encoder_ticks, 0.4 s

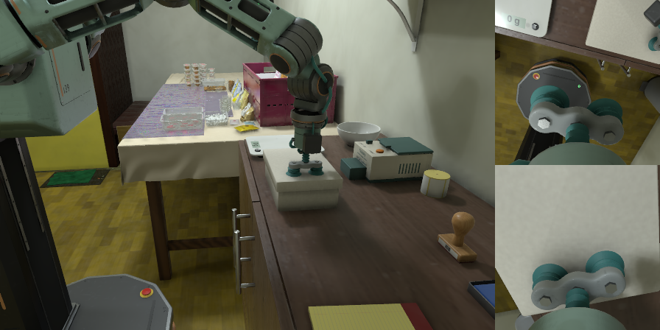R joints 115 -18 -30 74 -45 -37 -59, 638 -211 70, -1 0 -100, 100 1 -1, 0. L joints 142 -15 38 68 37 -69 4, 560 -39 318, 0 0 -100, 0 -100 0, 40. Torso joints 629. Camera 458 -857 368, 8 92 -39, 100 -10 -2
3359,1846,1704,2887,1538,1630,1381,0,3665,1874,2484,2827,2469,1265,2094,40,629

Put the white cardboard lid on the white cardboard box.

3358,1846,1704,2887,1539,1632,1381,40,3664,1873,2483,2826,2468,1265,2094,40,629
